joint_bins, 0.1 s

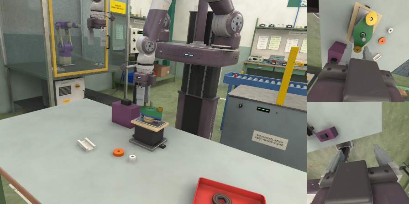R joints 36 3 29 107 -1 40 -36, 325 -384 369, 0 -1 -100, 0 -100 1, 94. L joints -27 38 34 90 -1 18 133, 398 20 171, 0 0 -100, 96 27 1, 36. Torso joints 879. Base. Camera 1006 547 438, -75 -58 -31, -63 77 7

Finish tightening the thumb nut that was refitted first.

128 128 128 128 128 128 128 255 128 129 128 127 127 128 136 36 128 128 128 128
